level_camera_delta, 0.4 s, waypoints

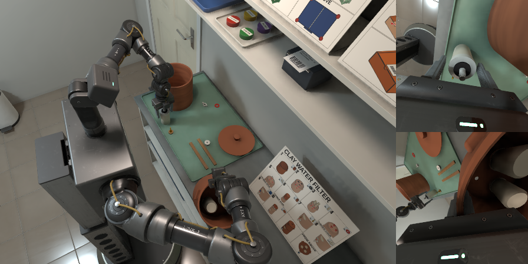R 84 1105 551, -13 82 56, 17 57 -80, 8. L -172 1226 1011, 0 100 0, 83 0 55, 72. Base. Camera 1317, 1 81 58, 100 -1 0

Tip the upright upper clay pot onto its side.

R498463486518472506492 L499500500 B500500500
